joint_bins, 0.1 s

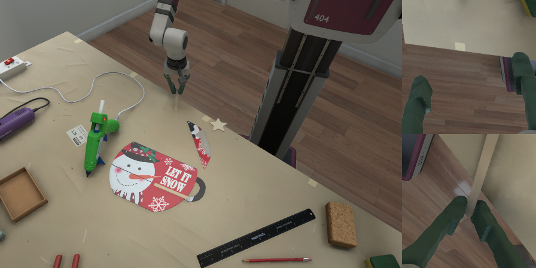R joints -45 67 101 -115 52 -18, 125 -443 7, 0 0 -100, 25 -97 0, 8. L joints 47 42 49 -146 103 167, 532 383 157, 0 0 -100, 0 -100 0, 100. Torso joints 808. Camera 850 -210 710, -61 -11 -79, -25 97 6

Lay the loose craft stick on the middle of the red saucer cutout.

127 134 136 128 130 143 20 128 128 127 128 128 128 255 128
